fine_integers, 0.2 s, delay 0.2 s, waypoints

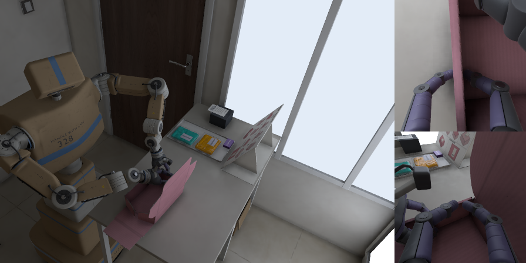R 551 130 112, 46 75 -47, 86 -52 0, 6, tips 0 -11 146, 0 11 147. L 491 159 19, 37 -11 -92, -11 -99 8, 12, tips 0 12 143, 0 -17 146. Base. Camera 1019 -741 1297, -29 69 -66, 88 47 10
55149,12958,11197,-20319,-11501,-12171,610,0,-1146,14592,0,1124,14689,49053,15894,1900,29855,-1411,5748,1229,0,1214,14279,0,-1675,14611,0,0,0

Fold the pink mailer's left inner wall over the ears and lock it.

55361,14044,10402,-21363,-12060,-10940,38,0,-646,14592,0,524,14689,49087,15929,1808,29896,-1417,5735,0,0,1012,14179,0,-1474,14582,1,-69,-5
